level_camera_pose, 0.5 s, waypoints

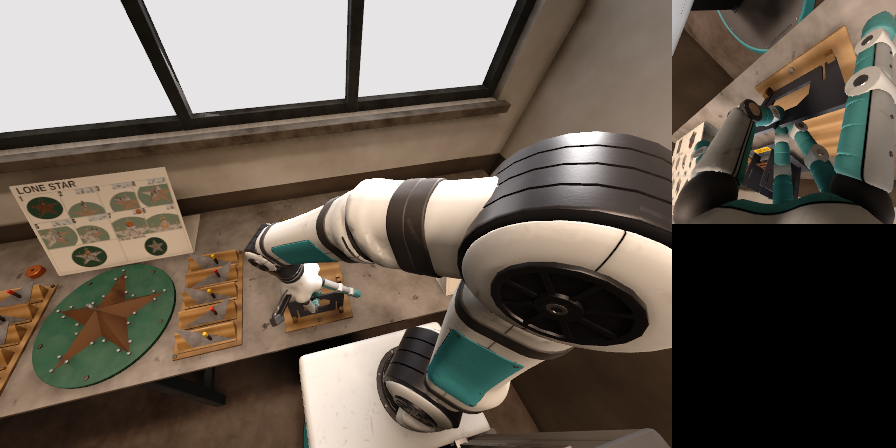R -53 621 283, 27 96 6, -22 0 97, 0, tips 0 -12 145, 107 -35 135, 5 2 149, -5 2 149, -107 -35 135. Base. Camera 750, 0 76 65, 100 0 0
R487655321527596506478500597000t500500500i500500500m500500500r500500500l500500500 B500500500

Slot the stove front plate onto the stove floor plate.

R487652321527596506478500597018t500522485i490503507m482481483r517481482l512504508
